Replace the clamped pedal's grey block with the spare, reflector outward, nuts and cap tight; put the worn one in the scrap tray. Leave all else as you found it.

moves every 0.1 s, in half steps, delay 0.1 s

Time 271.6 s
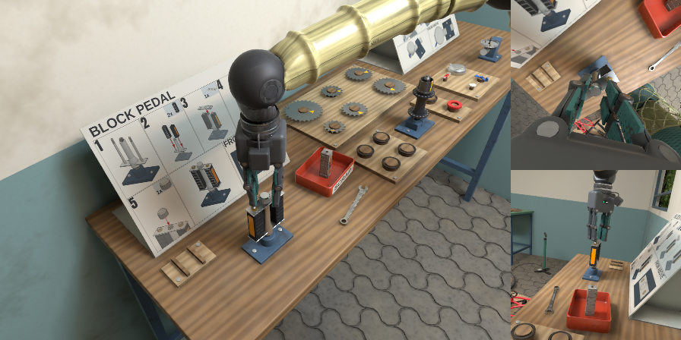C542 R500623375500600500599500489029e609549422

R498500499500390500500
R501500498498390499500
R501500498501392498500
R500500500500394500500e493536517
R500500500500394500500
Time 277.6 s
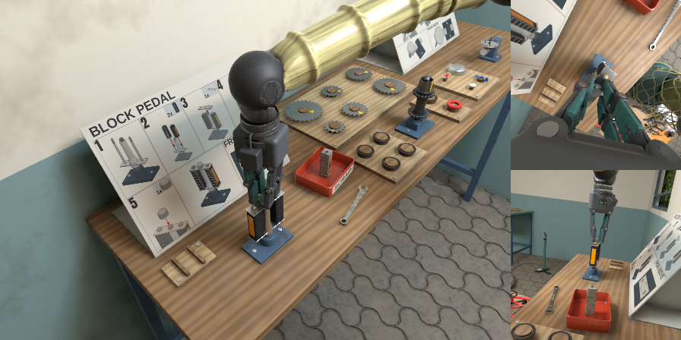C542 R499624376499600500586501450018e609547421

R501502498501516498500
hold
hold
R501498498500476500511
R501496498500448500500e498524520
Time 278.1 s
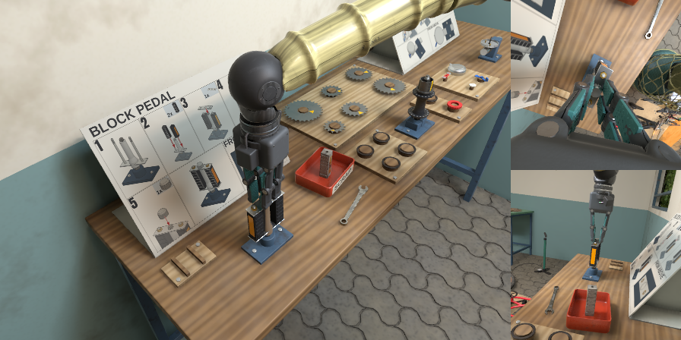C542 R499624376500600500580500440017e609544419

R501496498500418500500
R500498500500400500500
R500500500500392500500
R501500498501390498500
R501500498501388498500e492542523
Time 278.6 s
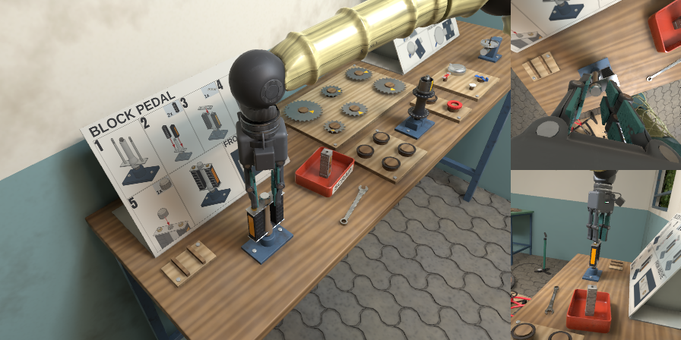C542 R499623376499600500598500519029e609552425

R498498499498390499500
R500500500498392499500
R500500500500394500500
R499500497500396500500
R499500497500396500500
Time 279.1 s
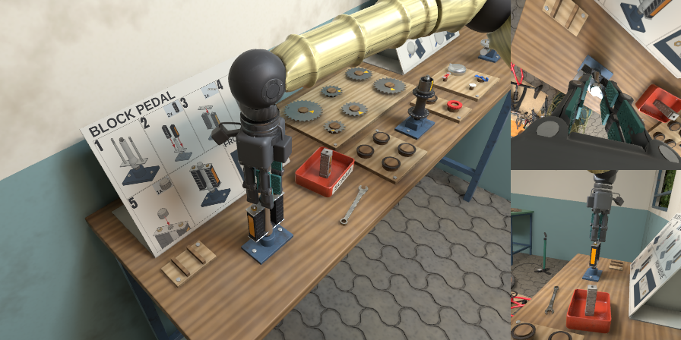C542 R499623376500600500536500593029e607561430

R500500500500394500500e492534514
R500500500500394500500
R500500500501396498500
R499500497501396498500
R499500497498394499500
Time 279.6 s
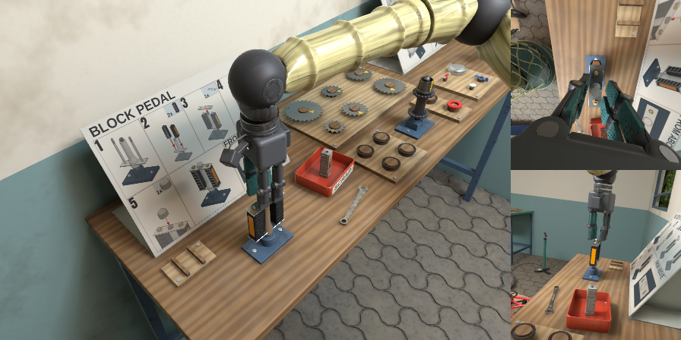C542 R499623376500600501452499588029e605569433

R500500500498394499500e494528510
R500500500500394500500
R501500498500396500500
R499500497500396500500e493526508
R500500500500394500500
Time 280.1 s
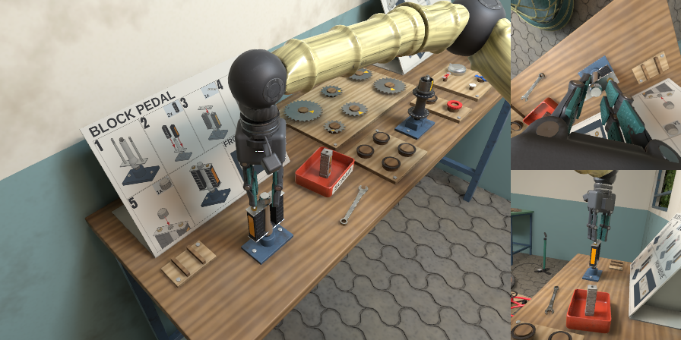C542 R499623376499600500400499499029e604575435

R500500500501396498500
R501500498501396498500
R499498497500396500500e493524505
R500500500500394500500
R499502502500396500500
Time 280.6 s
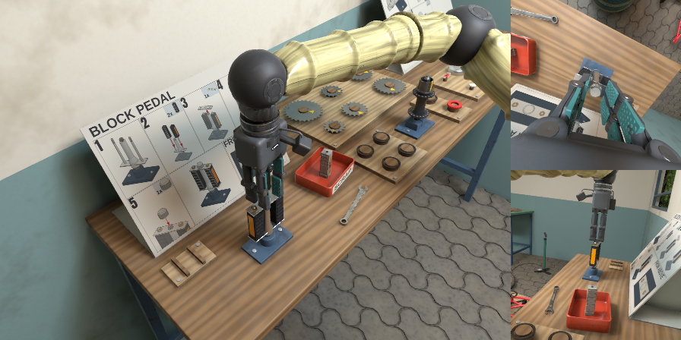C542 R499623376499600500445500416029e602581437

R501502498501398498500
R501502498501412498500e494520503
R499504497500432500500
R500506500500462500500
hold
